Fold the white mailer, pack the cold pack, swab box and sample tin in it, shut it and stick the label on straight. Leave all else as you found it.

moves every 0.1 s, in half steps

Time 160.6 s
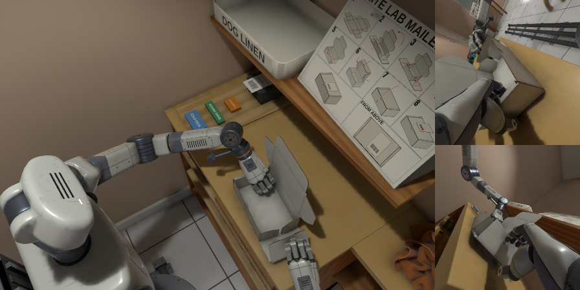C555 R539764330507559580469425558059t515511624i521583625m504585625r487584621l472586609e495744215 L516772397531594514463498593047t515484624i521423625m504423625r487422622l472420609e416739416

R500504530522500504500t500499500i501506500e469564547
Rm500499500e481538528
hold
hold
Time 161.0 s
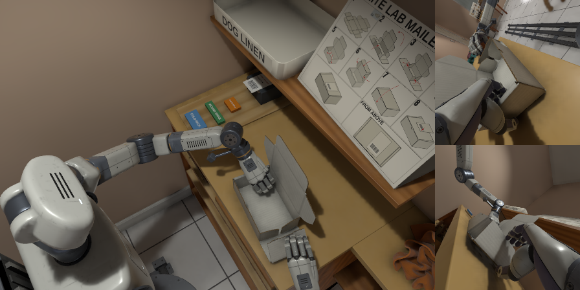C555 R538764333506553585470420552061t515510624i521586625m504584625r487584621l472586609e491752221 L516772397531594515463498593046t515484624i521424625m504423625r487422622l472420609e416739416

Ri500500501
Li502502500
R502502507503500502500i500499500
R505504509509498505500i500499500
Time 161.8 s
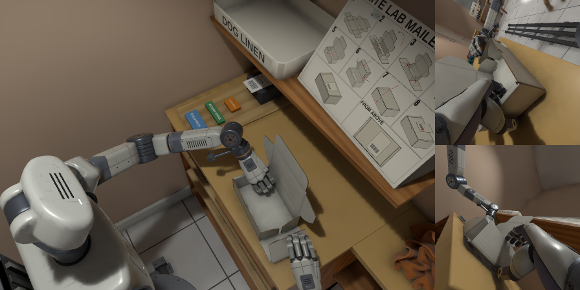C555 R539765335499541591475412540060t514509624i521585626m504584625r487584621l473586609e489759229 L516772397531594515463498593045t515484624i521425626m504423625r487422622l472420609e416739416

R500510520515494509500t501516499i500493500m500496500r500498500l500499500e491524544 Li501499500
R497506523510494507500t503522497i500490499m500495499l500499500e499518534 Li501497500
R496500525t504521497i500490499m500495499r500495500l500495500 Li502495500
R492494527498496499500t504515498i500492499m500498499 Li502493501
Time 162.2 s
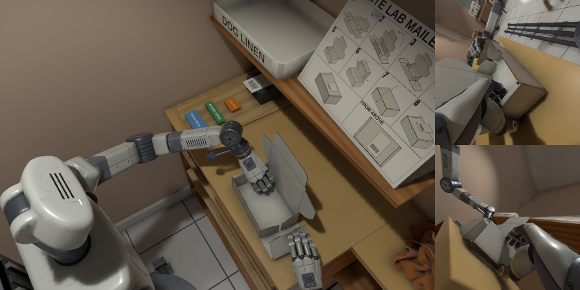C555 R540765337496537593478409535052t510515623i521584626m504578624r487580621l473582609e488762235 L515772398531594515463497593048t515488624i521428625m504423625r487422622l472420609e415739417

R490486530492496494500t505513499 Lt500496500i501492501
R489480534486496489500t505507501i500494500m500502501r500501500l500501500 Lt500494501i501492501
R488476539478498486500t505501501i500497500m500503501r500503500l500503500 Lt500493501i501492501
R486476542472498481500t506498501i501498500m500503501r500504500l500504500 Lt500492501i501492501
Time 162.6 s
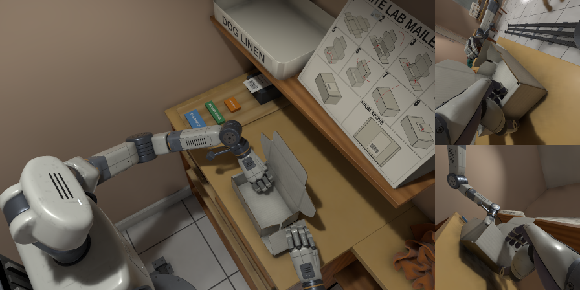C555 R539760341499548587470416546056t509511624i520582626m504580625r487581621l472583609e492759233 L515771399531594515464497593051t515489625i522423625m504423625r487422622l472420609e415739417

R484478543470498480500t507500501 Lt500494500i500497500r500502500l500502500
R485484546472498481500t508502501r500501500e552454492 Lt500491499i499503500m500502500r500507500l500507500
R486494545475498483500t509504501i500501500m500501500r500501500l500501500 Li499504500
R489502537478498486500t510506501 Lr500504500
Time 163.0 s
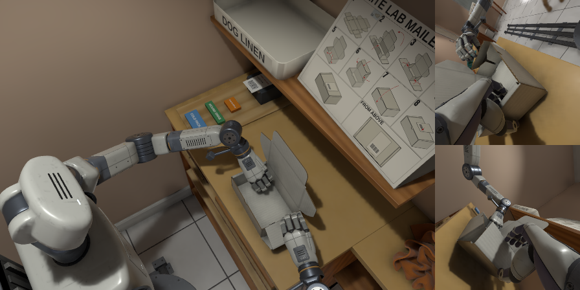C555 R537756346507565576459432561060t510507623i521582625m504582625r487583621l472585609e502749229 L515772398531594515464497593050t515489624i521425625m504424625r487428622l472426609e415738417

R490510530483498489500t511507502
R493506525485498491500t506505501r500498500l500497500
R494498521481500488500t499508500i500496500m500498500r500494500l500494500
R489496527474504485500t497515498i500492499m500496499 Lt501493500
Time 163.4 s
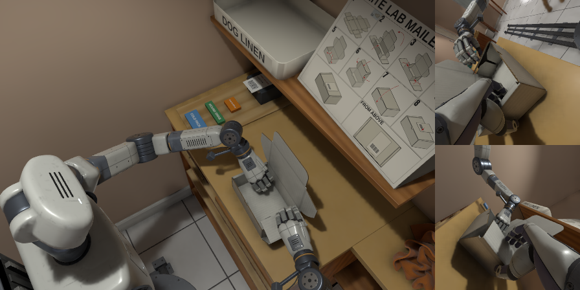C555 R535757351512573567454444569058t518510625i521584625m504581625r487579621l472581609e508744230 L515772398531594515464498593049t515488624i520424626m504425625r487429622l472427609e415739417

R484498533471510482500t498522497i500488499m500494499 Lt501494500i501502500m500499500
R482500534474516485500t500520497 Lt501495500i501501500
R484504528480518487500t502519498i499484499m500496500r500498500l500498500 Lt500496500
R485508519483520489500 Lt500497500
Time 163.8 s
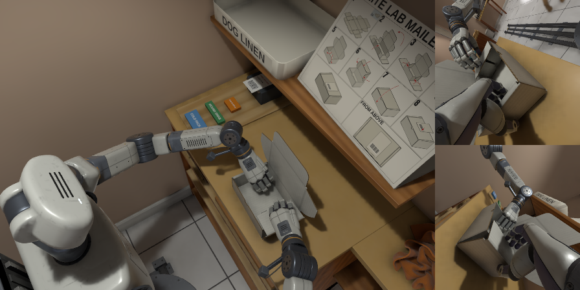C555 R532757356526581552457462582048t514515624i521582626m504575624r487576621l472578609e515736232 L515772398531594515464497593050t515488624i521424625m504424625r487429622l472427609e416738417

R490510513486518492500t506518498i498483498
Rt501514498i500490499m500494500r500493500l500493500
R500506503497504500500t499507499i501494500m500495500r500492500l500492500 Lt500496500
Rt499503499i501498500m500497500 Lt500495500
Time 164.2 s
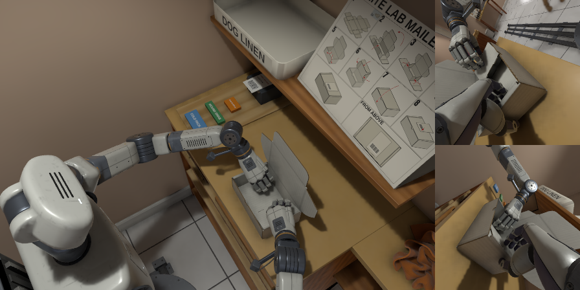C555 R531758356532583546462467586030t515525624i521570625m504570624r487569622l472571609e516736234 L515772398531594515464497593050t515489624i521425625m504424625r487429622l472427609e416739417

Rt499500500i501500500
Ri500501500m500501500
R505512514490500497500t500501500r500501500
R509522525479500491500t501500500m500501500r500502500l500502500
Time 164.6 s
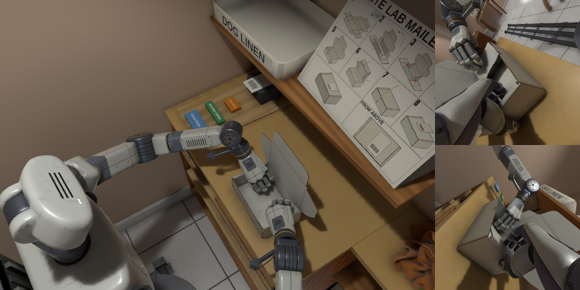C555 R531759358533584543462470587034t514522624i521571625m504571624r487568621l472570609e516736235 L515772398531594515464497593050t515489624i521424625m504424625r487429622l472427609e416739417

R510530526475500491500t501500500i500501500m500502500r500503500l500503500
R507532513480502493500t501502500r500501500l501501500
R505530504486500495500t502511499i500498500m500499500r500497500l501498500
R504530498490500497500t503522496i500493499m500496500
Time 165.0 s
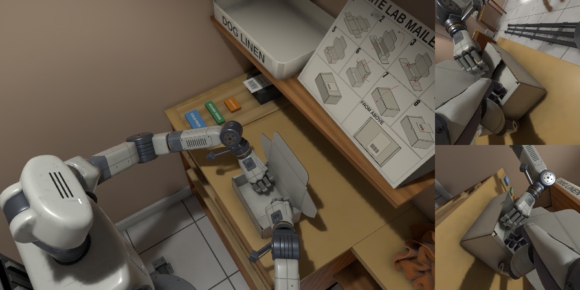C555 R532764359538587532461483590037t513519624i521571625m504571625r487568621l473571609e518738242 L515772398531594515464497593050t515489624i521424625m504424625r487429622l472427609e416739417

R505526496t504533490i500486497m500492498
R505526494t506541484i500482494m500491497
R504524495i499484495
R503522500t508533487i499486496m500494499r500498500l500497500
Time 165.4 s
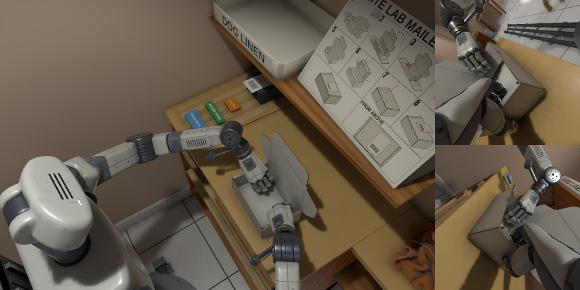C555 R534766357539587531461485591016t511533621i521564623m504563622r487567621l473570609e518737241 L515772398531594515464497593050t515489624i521425625m504424625r487429622l472427609e416738417

R503522500t508530488i499485495
R504524498499498502500t508529488i500485495r500498500
R505528496500500497500
R502530497502500491500
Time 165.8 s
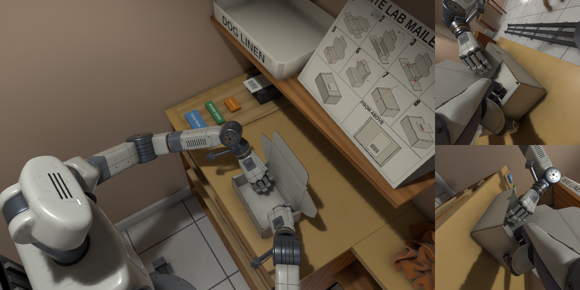C555 R534767355541586531461485591010t510538620i521563624m504564623r487565622l473567609e517737239 L515772398531594515464497593050t515489624i521425625m504424625r487429622l472427609e416739417

R501530498505502484500
R499530502507502478500t508523490
R499528502508504476500
R498528503507502478500
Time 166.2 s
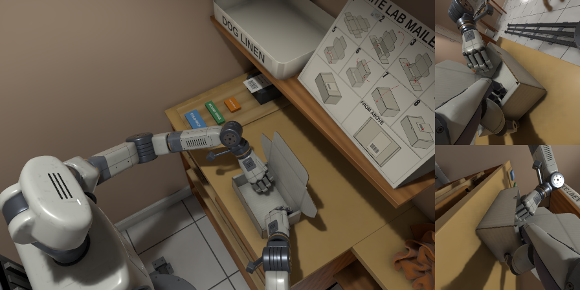C555 R534768355554576536461485591007t509540619i521561623m504563623r487565622l473567609e514740236 L515772398531594515464497593050t515489624i520425625m504424625r487429622l472427609e416739417

R500526503504502488500
R502526504501500496500
R502524504
Ri499489496
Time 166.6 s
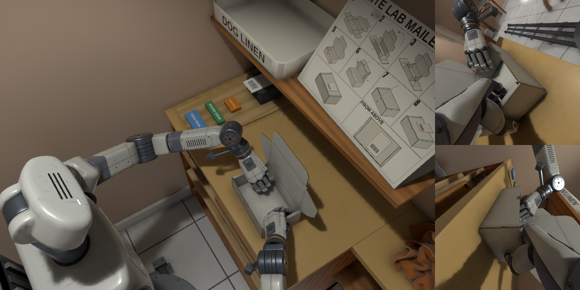C555 R534768355558572537461485591006t509541619i521560623m504563623r487565622l473567609e512742235 L515772398531594515464497593050t515489624i520425625m504424625r487429622l472427609e416739417

hold
hold
R502524504t509519492i500491497m500497499 L502508501502488501500l500499500
R503528502t508511497i500495499m500499500 L498502506502478501500t500497500r500499500
R503532502t508506499i501497500m500501500 L494500511501480496500t501492500i500503500m500501500r500501500l500501500
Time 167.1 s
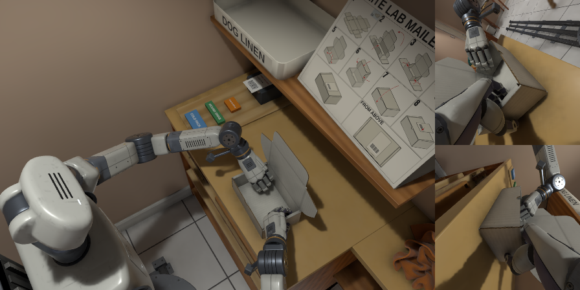C555 R534769355558572537460485591007t509540619i520561623m504563623r487565622l473567609e512743235 L515771398530594517458497591049t514488624i521425626m504424625r487428622l472426609e414739417

R503532502t507503500i501499500m500501500r500497499 L495500514502490491500t501491499i500504499m500502499
R502530501t505502500i501500500m500502500r500498499 L492502514502496484500
R503532500t504506499i500496499m500497500r500499500l500495500 L492504514501498478500t501494500i500504500m500504500r500503500l500503500
R503536500t504505500i500497500 L492504514501500476500t500494500i500504500r500501500l500501500
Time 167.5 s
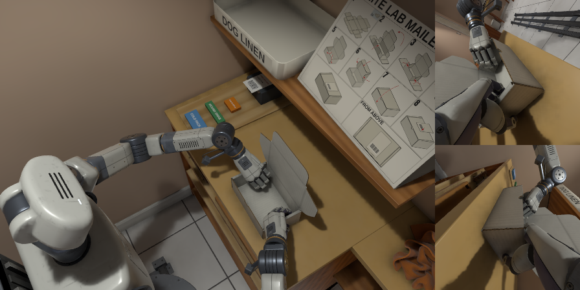C555 R534770356557574537461485591011t512537621i521561623m504564624r487564621l473566610e512743235 L513771401537591519453501588036t515479624i521429625m504426625r487430622l472428609e408741418

R504538498t504505499 L493504512500500477500t500496500m500503500r500503500l500503500
R506538499t504504499r500499500 L495504509501500476500t499498500i500503500m500504500
R507538498t504505499m500499501 L497504508501498476500t500498501m500504501r500502500
R507540498 L498504506501498483500t500498501m500504501
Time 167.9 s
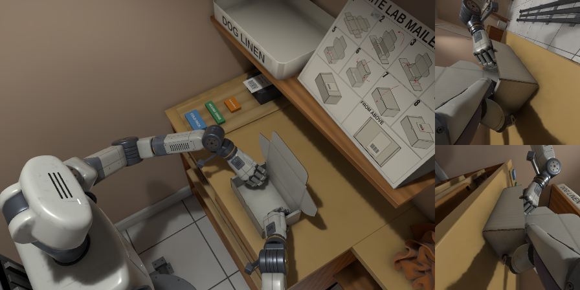C555 R534771356555575537461485591009t512536622i521559624m504561624r487563621l472564610e512743236 L512771402552583520454508588028t515475624i521433625m504431625r487433622l472431609e399746418

Rr500499500 Lt500499500m499500500
Ri500499500 Lt500493499i500504500m500502499
Lt500497499i500500501
L506504502t500494499i500501500m500503500
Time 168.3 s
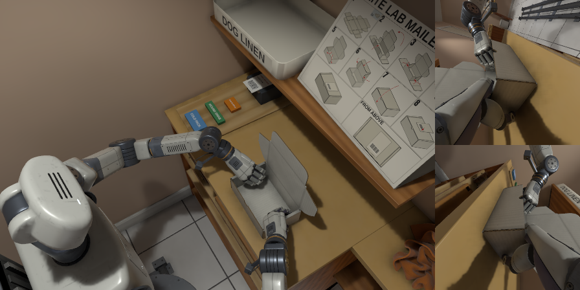C555 R534771356555575537461484591009t512536623i521558624m504561625r487563621l472564610e512743236 L512771403554581520453509588021t515470624i521435625m504433625r488433622l472431609e398746417

Lt500503500i500499500m500501500
Rm500499500 Lt500503501
Li500499500
hold
L506504502
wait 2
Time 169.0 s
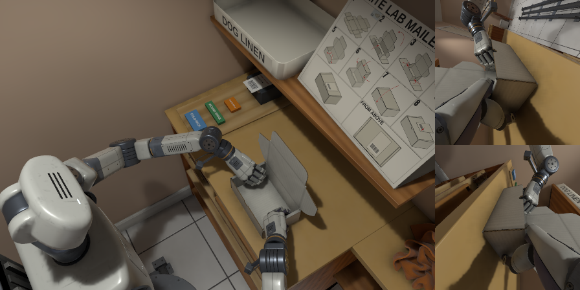C555 R534771356555575537461484591009t513536623i521558624m504560625r487563621l472564610e512743236 L512771403554582520453509588023t515473625i521434625m504434625r488433622l472431609e398746417

L504504501
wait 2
R507528498500498493500t504515495i499494498m500496498r500498499l500497499
R507518500500496493500t506527488i499488495m501493497r501496499
R507510500500496493500t507533483i499484494m501491496r501495499l501496499
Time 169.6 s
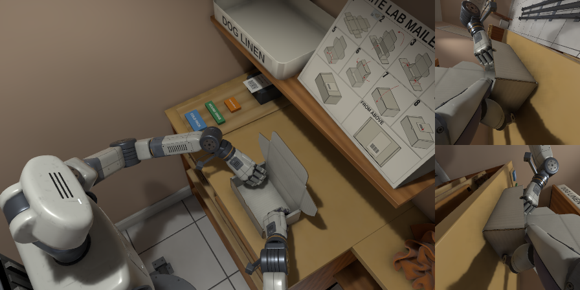C555 R534771356554575537459485590005t513538622i520556623m504559624r488561621l472563609e513742236 L513771403554582520453509588023t515473625i521434625m504434625r488433622l472431609e398746417

R506502502
R504500501t506532483i500485494m500492497r500496499
R504500501r500495498
Rt506533483
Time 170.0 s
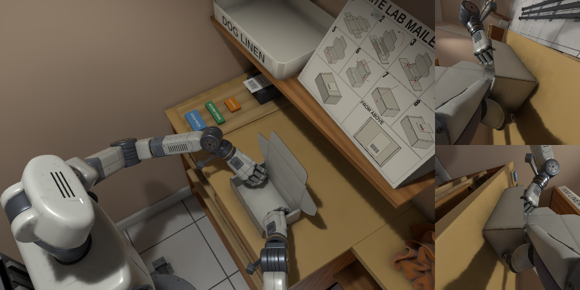C555 R534770356555574537458486590004t514538622i522555624m504558624r488560621l473562609e513742236 L513771403554582520453509588024t515473625i521434625m504434625r488433622l472431609e398746417

hold
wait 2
R504512501t504526487i498488495m500494497r500497499l500497500
R506520499501498498500t504522490i498491496m500495497l499498500
R504526498t503518493i498493497m500496498r500498499
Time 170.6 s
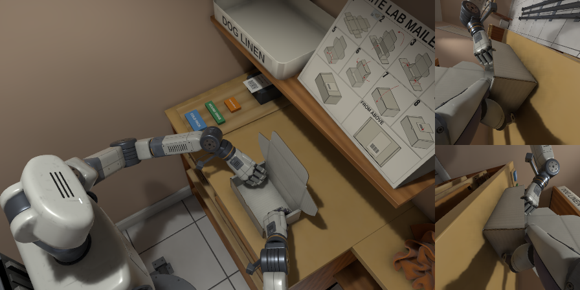C555 R534771356555574538458486590004t514538623i522556624m504558624r487561621l472563610e513742236 L512771403554582520453509588024t515473625i521434625m504434625r488433622l472431609e398746417

R505530496t503516494i499494498m500497499l500497499
R505532496t503514495i499495498
R507534498t503513495i500496498m500498499r500499500
R507536498t504512496i500496499
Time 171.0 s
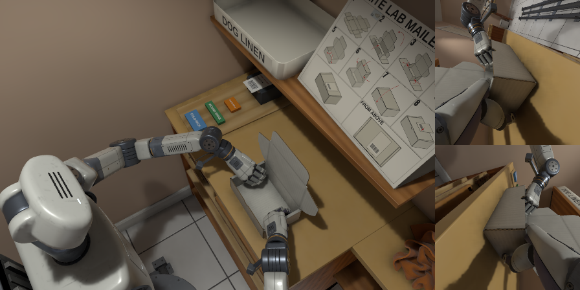C555 R534771356554575538458486589005t513538623i521556624m504559624r487561621l472562609e513741236 L512771403554582520453509588024t515473625i521434625m504434625r488433622l472431609e398746417

R507536498i500497499l501498500
R507538498t504511496
Rt504511497
hold
Rt504510497
hold
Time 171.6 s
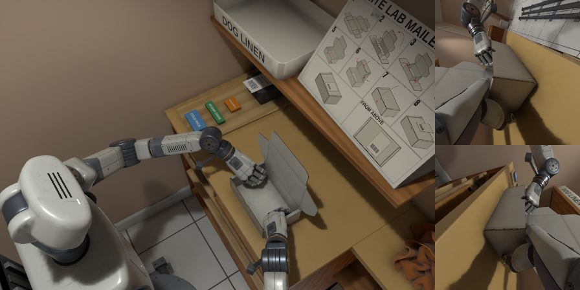C555 R534771356554575538458486590006t513537623i521556624m504559624r487561621l472562610e513741236 L512771402554582520453509588024t515473625i521434625m504434625r488433622l472431609e398746417

hold
R508540496504500495500t504509498i500498500m500499500
R508540496507500498500t503508498
R508542496508498499500i500499500
R508544496508498496500t504508498
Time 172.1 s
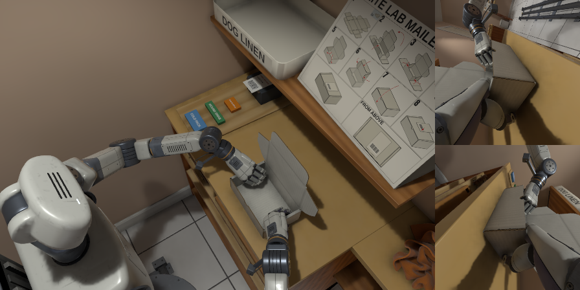C555 R534771356553575540458482589006t512536623i521556624m504559624r487561621l472562610e513741236 L512771402554581520453509588024t515473625i521434625m504434625r488433622l472431609e398746417

R509544495506498495500t504508498
Rt504508498
hold
Rt504508498 L506506502
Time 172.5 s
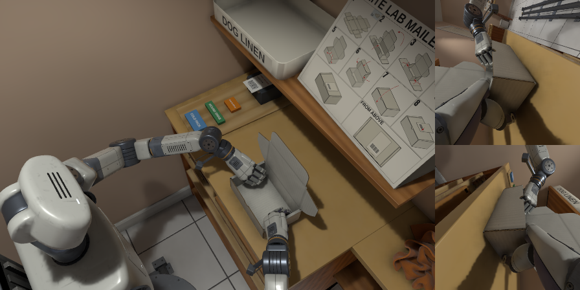C555 R534771357553575540459481589007t512536624i521556624m504558624r487561621l472562610e513741235 L512771403554581520453509588024t515473625i521434625m504434625r488433622l472431609e398746417

hold
hold
hold
hold
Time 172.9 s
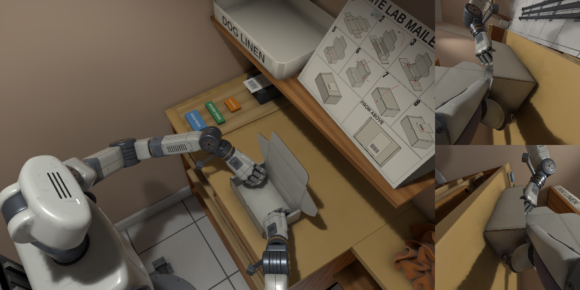C555 R534772357553575540459481589007t512536624i521556624m504558624r487561621l472562610e513742235 L512771403554582520453509588024t515473625i521434625m504434625r488433622l472431609e398746417

hold
R509536495502498494500t504512496i500498499m500499499 L503506502501500496500t500494500i500504500m500504500r500505500l500506500
R508530496500498493500t504514495i500497498m500498499r500498500 L499508502502498491500
R508522496499498492500t504515495i500495498m500497499 L496508502501496488500t500499500i500505500m500504500r500505500l501506500
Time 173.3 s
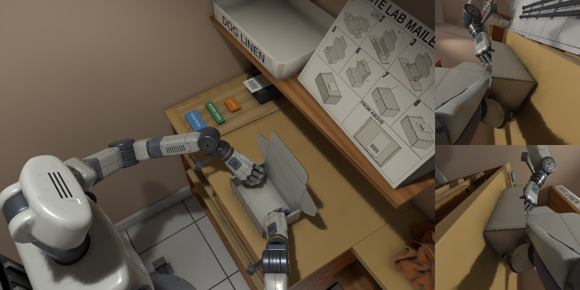C555 R534772356553575539459483589006t512536623i521556623m504558624r487561622l472563610e513742235 L512771403557579521453510588018t515470625i521437625m504438625r488437622l472436609e397747417

R508516496499498492500 L494506501501494486500i500505500m500504500r500505500l501506500
R508510496499498492500r501497499 L494506501501494486500i500505500m500504500r500505500l500506500
R508506496l500497499 L495506504503496487500i500505500m500504500r500505500l500506500
R510504500502498494500 L499504504502498491500i500505500m500505500r500505500l500504500
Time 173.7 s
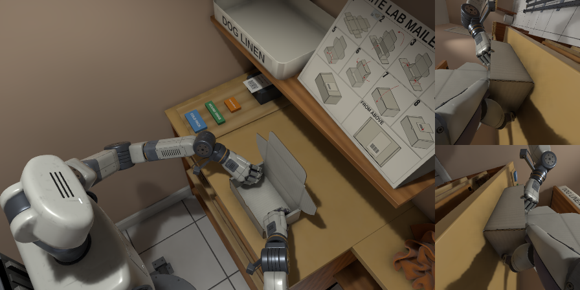C555 R534771356555575537458486590005t513537623i521556624m504559625r488561622l473563610e513742236 L511771403562575524451513586013t515471625i521443626m504443625r487443622l472442610e392749416

R514504505r500497499 L503506510501498496500i500505500m500505500r500503500l500500499
R520506513502498497500 L509508517i500506500m500505500r500500499l500500499
R527506521502496497500m501496498 L516508525500498497500t500497500i500502500m499500500r500502499l500502499
R534506528 L523508533500496497500t500491498i500503498m500501499l500501500
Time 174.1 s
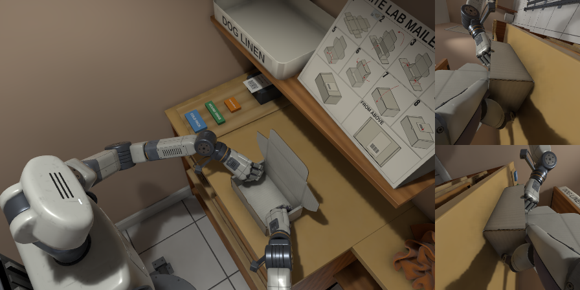C555 R537771359555574538456487589005t513537623i522556624m504559625r488561622l473563610e515741239 L513771405562574525450514585008t515470625i521448626m504446626r487444622l473443609e393749416

R536506532502498497500 L525508537t501485496i499506497m500502498r500502499
R536506532504498498500 L525508539t502482494i499508496m501504498r501502499l500501500
R534506531 L523508535500498497500r501503499
R529506525502498497500 L518508529t502483495i500509497m500505498
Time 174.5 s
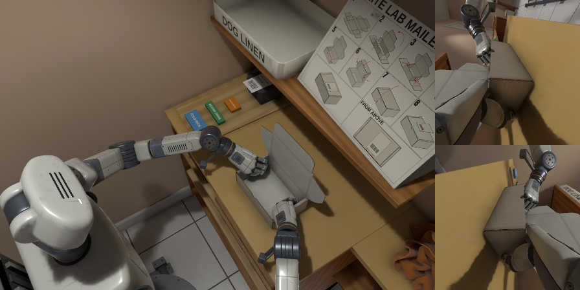C555 R542771366554574540454486588005t513537623i522556624m505559625r488561622l473563610e517740245 L517771411561575526448513584005t515467624i520448625m505446625r488444622l473442609e397748416

R522506517 L513508523501498496500l500502499
R514506508
R510506503 L503508510
hold
hold
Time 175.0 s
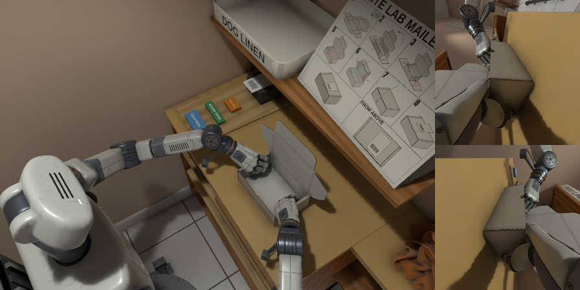C555 R544771367554574540454486587005t513537623i522556624m505559625r488561622l473563610e518739248 L518771413561574527447513584005t515468624i522449625m504446625r488445622l473443609e398748416

Rt501507498i499497499m500498499r500498499l500499500 Lt501491497i499504498m500502499r500501499l500501500
Rt500501500i500500501m500499500r500499500l499500500 Lt499500500i499500500m500501500r500500501l500500501
Rt500498500i500502500m500502500r500502500l500502500 Lt500502500i500498500m500498500r500498500l500498500
Rt500496500i501504500m500504500r500504500l500503500 Lt500504500i501496500m500496500r500496500l500498500
Rt500492500i500508500m500508500r500505499l499507500 Lt500509500i501484500m500490500r500492499l500493499
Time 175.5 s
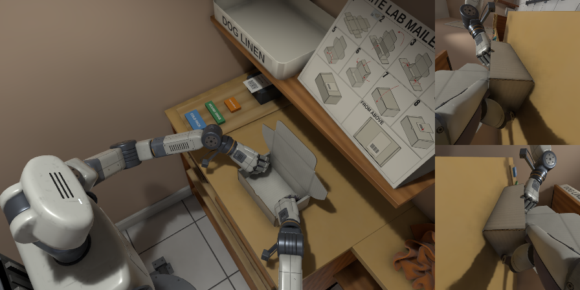C555 R544771367554574540454486588010t513535623i522559624m505561625r488563622l473566610e518740247 L518771413562574527447514584010t515470625i521446625m504444625r488443622l473441609e398748416

Rt501492500i500509500m500507500r500506499l499506500 Lm500487500r500491500l499489500
Rt501494501i499506501r500504500l500503499 L501508506t500502500i499490500m500491500r500492500l500492500
Rr500502500 Lr500495500l499495500
Ri500501501 Ll500498500
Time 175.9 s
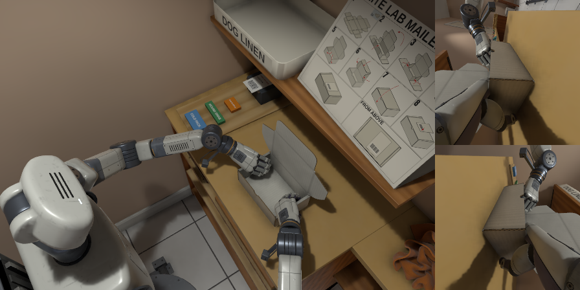C555 R544771367555573540454486588026t514527624i521567625m505568625r488569622l473570609e518740247 L518771413562574527447514584028t515476625i521432626m504433625r488433622l473431609e398748416

Rt501499500
R503488500500496500500t501497500i500503500m499502501r500502500l499502500 L496488505500498500500t500501500i500498500m500498500r500498500l500497500
R502450501500492500500 L489452501500494500500r500498500
R502420501500492500500t500497500i500503500m500503500r500502500l500503500 L486412499498494499500t500503500i500496500m500496500r500496500l500496500
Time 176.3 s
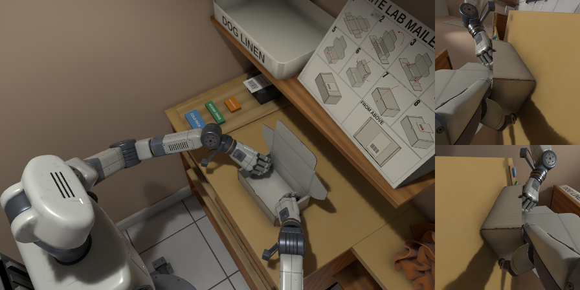C555 R544768368554574541452486587031t515524624i521569626m504569626r488570621l472572609e519738247 L518768413561574528445513583030t515476625i521431626m504431625r488430621l473428609e397747417

R494412498 L484390495496496502500
R493426492502496501500t500497500i500503500m500503500r500503500l500503500 L482404504492492507500t500504500i500497500m500496500r500496500l500497500
R499432489502494501500 L477436517486482512500i500498500r500498500
R509444482502490501500t500494500i500505500m500505500r500506500l500505500 L473466532480474513500t500503500i500497500m500497500r500497500l500497500
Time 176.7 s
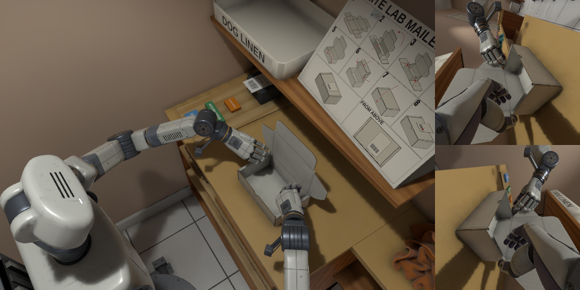C555 R544752366552574543449486585036t515521624i521573626m504573625r488573621l473575609e523731246 L514750414556578528440515578038t515479625i521427626m504427625r488426622l473425609e397741422

R515454477503484502500i500504500r500504500 L469482537480470513500t500502500
R522462469505480504500t500493500i500506500m500507500r500506500l500505500 L469488537480468513500t500503500i500497500m500497500r500497500l500497500
R526468467506478505500l500504500 L469490537480468513500
R527470468508476503500t500494500i500507500m500507500r500507500l500504501 L471490538480468513500t500503500i500497500m500497500r500497500l500497500
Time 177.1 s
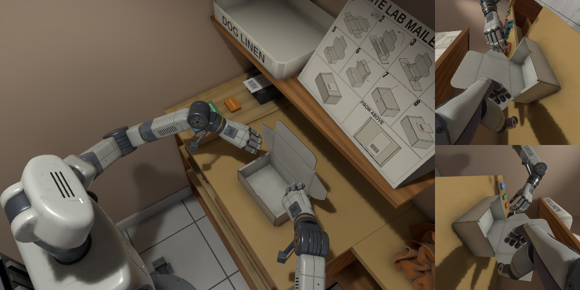C555 R547744361545573551440482578050t515514624i521579626m504580625r488580621l473581609e525725241 L507747421544586527424519562044t515482625i521424626m504424625r488423622l473421609e394739424

R526472470508476503500m500504500r500505500 L470490540480468513500i500498500r500498500
R523470470505476504500t500493500i500507500m500506500r500507500l500507500 L466492542480468513500t500503500i500497500m500497500r500497500l500497500
R524470468505478504500 L463492545480468513500
R526468470505478504500t500493500i500506500m500507500r500506500l500507498 L459494547481468511500t500504500i500497500m500497500r500497500l500497500
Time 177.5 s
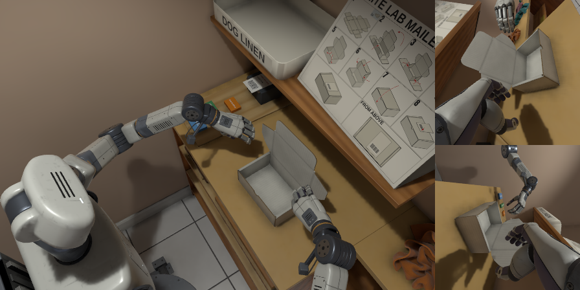C555 R551738356535572560429478567064t515507625i521587626m504586625r487587622l473589609e524724239 L500746429531592523411519541050t515485625i521421626m504420625r488420622l473418609e390737426

R526472470505478504500 L454498550484466511500
R526470470505478504500t500494500i500506500m500506500r500506500l500505498 L450500552484466511500t500504500i500497500m500497500r500497500l500497500
R523470470505478504500m500504500l499506498 L446502557484466511500
R523470470505478504500t500493500i500506500m500506500r500507500l499507497e509488512 L444502560484466508500t500503500i500497500m500497500r500497500l500498500
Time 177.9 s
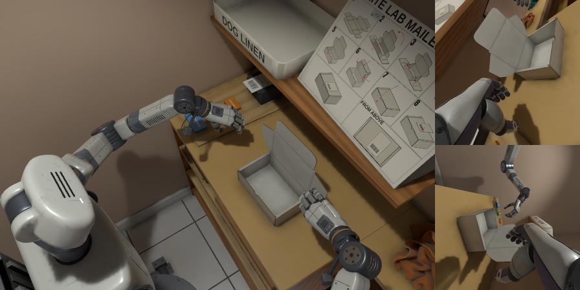C555 R556732350523570567421474555078t514501625i521593626m504593625r487594622l473593608e525723240 L490746438520596518403516518057t515489625i521418626m504417625r488417622l473414609e383735428

R526472470505478504500l499505498e511486516 L438506564485464509500l500498500
R526470470505478504500t501494500i500506500m500507500r500506500l499506497e511486519 L436506564487464507500t500503500i500497500m500497500r500497500l500497500
R525470471506478505500r500504500e512488524 L436506564488464509500
R521476476505482504500l500504498 L433508564487464507500t500504500i500496500m501497500r500496500l500497500
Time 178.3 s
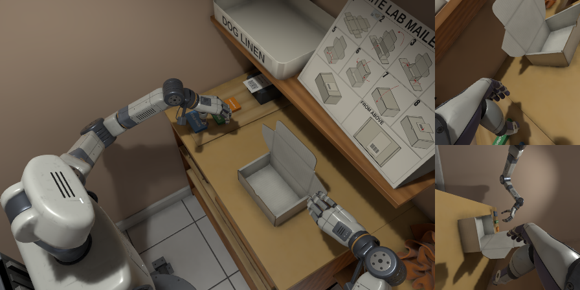C555 R560726344511568573414470541093t515493625i521601626m504601626r487601622l472598606e527721243 L478747450511599513401512494063t515492625i521414626m503414625r488414622l473411609e374732429

R511488486t500499500 L433506567487464507500
R502496497500496500500 L433510567487464507500t500504500i500496500m500496500r500497500l500498499
L434510566488464509500i500498500r500498500
L437528562488466509500t501503500i500498500m500497500r500497500l499496499
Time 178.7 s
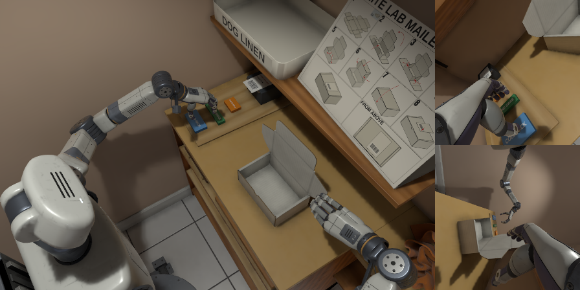C555 R561724343507567574412469537094t515492624i521601626m504601625r487602622l472601604e528720245 L465749463504600506405505469071t514496625i521410626m504410625r487410622l474411609e367729429

R500502500 L445548556490470507500
L458554541491478505500t500501500i500499500
L479532521
L492510507
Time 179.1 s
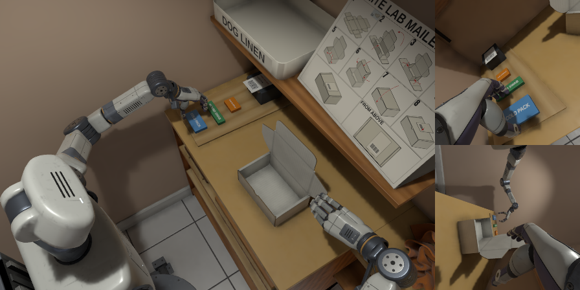C555 R561725343507567574412469537094t515492624i521601626m504601625r487602622l472601604e528720245 L456757471500600499411500455074t515498625i521409626m504409625r487408622l473408608e362729428

hold
hold
hold
hold
L500498500
